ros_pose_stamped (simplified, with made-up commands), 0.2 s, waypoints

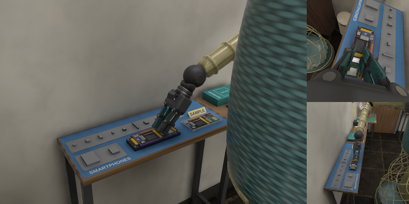R 538 -200 55, 21 58 -79, 95 -32 1, 21. Camera -2 550 636, 55 -70 -46, -78 -62 2
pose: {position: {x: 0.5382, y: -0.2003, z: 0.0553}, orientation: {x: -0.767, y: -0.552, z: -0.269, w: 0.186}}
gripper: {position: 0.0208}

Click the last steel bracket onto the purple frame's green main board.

pose: {position: {x: 0.5383, y: -0.2000, z: 0.0566}, orientation: {x: -0.765, y: -0.551, z: -0.275, w: 0.189}}
gripper: {position: 0.0270}
